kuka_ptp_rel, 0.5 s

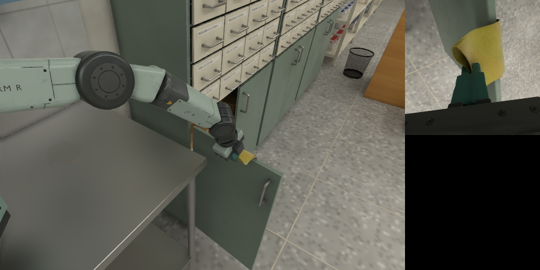R joints 61 94 -17 38 44 28 49, 314 -683 796, 27 -33 -90, 58 -69 43, 3. Camera -292 -459 1407, 76 -14 -63, -17 -99 2

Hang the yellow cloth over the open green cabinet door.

PTP_REL {A1 -0.24, A2 1.44, A3 -1.07, A4 -1.57, A5 -0.62, A6 0.71, A7 1.55}
GRIP(5.5)
